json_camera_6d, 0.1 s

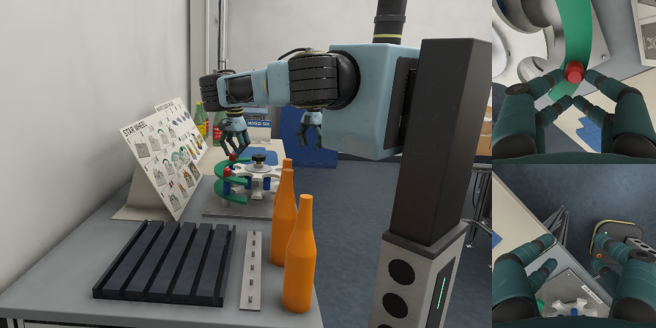R 260 -78 1360, 0 96 29, 76 19 -62, 45, tips 19 -31 131, 19 31 131, -19 31 131, -19 -31 131. L -38 -44 1227, 1 93 37, -84 -19 51, 22, tips 18 20 131, 19 -18 131, -19 -9 128, -19 6 128. Base. Camera 426, 4 -96 -29
{"right": {"position": [0.260, -0.078, 1.360], "rotation": [0.646, -0.221, 0.730, 0.763, 0.190, -0.618], "gripper": 0.045, "thumb": [0.019, -0.031, 0.131], "index": [0.019, 0.031, 0.131], "middle": [-0.019, 0.031, 0.131], "ring": [-0.019, -0.031, 0.131]}, "left": {"position": [-0.038, -0.044, 1.227], "rotation": [-0.544, 0.314, -0.778, -0.839, -0.188, 0.511], "gripper": 0.022, "thumb": [0.018, 0.020, 0.131], "index": [0.019, -0.018, 0.131], "middle": [-0.019, -0.009, 0.128], "ring": [-0.019, 0.006, 0.128]}, "base": [0.000, 0.000, 0.000]}

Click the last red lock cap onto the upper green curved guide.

{"right": {"position": [0.260, -0.078, 1.360], "rotation": [0.646, -0.223, 0.730, 0.763, 0.190, -0.618], "gripper": 0.046, "thumb": [0.019, -0.031, 0.131], "index": [0.019, 0.031, 0.131], "middle": [-0.019, 0.031, 0.131], "ring": [-0.019, -0.032, 0.131]}, "left": {"position": [-0.038, -0.051, 1.225], "rotation": [-0.545, 0.312, -0.778, -0.838, -0.188, 0.512], "gripper": 0.037, "thumb": [0.018, 0.029, 0.131], "index": [0.019, -0.026, 0.130], "middle": [-0.019, -0.021, 0.129], "ring": [-0.019, 0.021, 0.129]}, "base": [0.000, 0.000, 0.000]}
